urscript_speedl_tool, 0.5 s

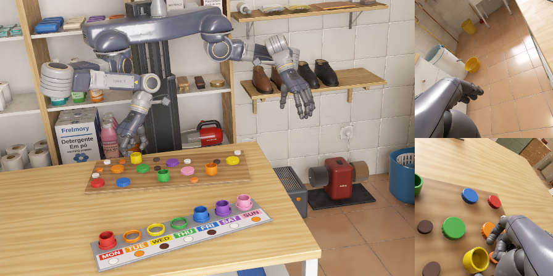R -284 652 1387, 0 100 0, -60 0 -80, 30, tips 16 16 109, 16 77 110, 6 44 74, -10 40 66, -22 39 59. L 253 578 1498, 0 100 0, -47 0 89, 96, tips 15 12 123, 21 -106 124, 4 -106 125, -13 -107 122, -28 -104 102. Base. Camera 691, -3 40 91, 100 7 0

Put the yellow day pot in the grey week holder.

speedl(in_tool([0.002, 0.000, 0.029, 0.00, 0.00, 0.00]), a=5) # right
rq_move(200) # right
set_thumb([0.000, 0.000, 0.001]) # right
set_index([0.001, -0.009, 0.001]) # right
set_middle([0.000, 0.000, -0.002]) # right
set_ring([0.000, 0.000, -0.002]) # right
set_little([0.001, 0.000, -0.002]) # right
speedl(in_tool([0.000, 0.000, 0.000, 0.00, 0.00, 0.00]), a=5) # left
rq_move(0) # left
set_thumb([0.000, 0.000, 0.000]) # left
set_index([0.000, 0.000, 0.000]) # left
set_middle([0.000, 0.000, 0.000]) # left
set_ring([0.000, 0.000, 0.000]) # left
set_little([0.000, 0.000, 0.000]) # left
set_base([0.000, 0.000, 0.000])
